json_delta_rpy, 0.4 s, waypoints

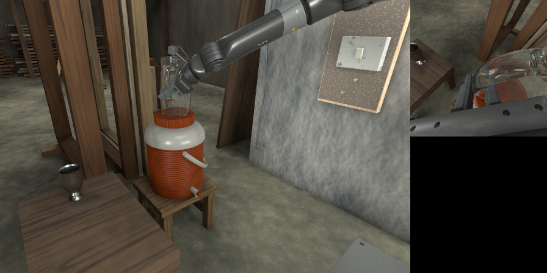R 853 97 681, 71 39 -59, 66 -66 36, 19. Camera 125 509 884, 70 -59 -40, -63 -77 2

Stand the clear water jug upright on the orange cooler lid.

{"arm": {"position": {"x": -0.6, "y": -0.2, "z": 0.4}, "rotation": {"roll": -0.2, "pitch": -0.2, "yaw": 0.0}, "grip": 0.31}}
